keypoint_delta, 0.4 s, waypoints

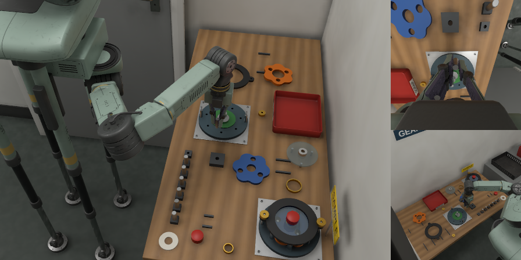R 72 1022 930, -1 100 0, -99 -1 17, 11. Base. Camera 1140, 0 76 65, 100 0 0

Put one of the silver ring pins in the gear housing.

R564515542492500502513500498 B500500500
